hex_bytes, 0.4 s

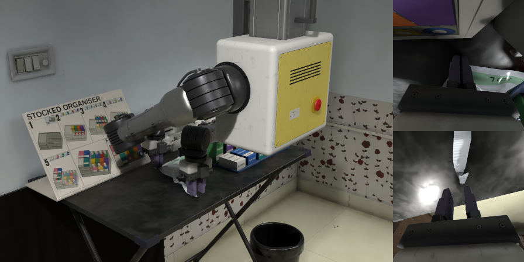R -7 676 1386, 0 100 -1, 79 1 61, 23. L -153 704 1659, 0 100 -1, 79 0 61, 2. Base. Camera 1467, 0 33 94, 100 1 0

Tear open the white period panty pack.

81984378F8008007F1BA1800800800800800800F6C800800800
